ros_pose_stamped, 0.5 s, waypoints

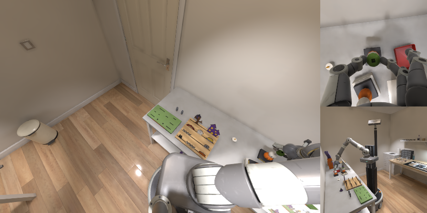R 394 -579 157, 30 -23 -93, -61 -79 0, 34, tips 0 -31 176, 30 95 177, 0 27 178, -30 94 176. Base. Camera 10 174 961, 56 14 -81, 25 -97 0
pose: {position: {x: 0.3943, y: -0.5789, z: 0.1570}, orientation: {x: 0.930, y: -0.314, z: 0.181, w: 0.063}}
gripper: {position: 0.0344}
thumb: {thumb_x: 0.0000, thumb_y: -0.0307, thumb_z: 0.1758}
index: {index_x: 0.0303, index_y: 0.0948, index_z: 0.1765}
middle: {middle_x: 0.0000, middle_y: 0.0270, middle_z: 0.1778}
ring: {ring_x: -0.0303, ring_y: 0.0945, ring_z: 0.1761}
base: {forward: 0.0000, left: 0.0000, turn_left: 0.000}

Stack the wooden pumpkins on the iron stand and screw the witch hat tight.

pose: {position: {x: 0.3943, y: -0.5790, z: 0.1465}, orientation: {x: 0.930, y: -0.314, z: 0.182, w: 0.063}}
gripper: {position: 0.0197}
thumb: {thumb_x: 0.0000, thumb_y: -0.0157, thumb_z: 0.1717}
index: {index_x: 0.0303, index_y: 0.0947, index_z: 0.1766}
middle: {middle_x: 0.0000, middle_y: 0.0060, middle_z: 0.1703}
ring: {ring_x: -0.0303, ring_y: 0.0944, ring_z: 0.1762}
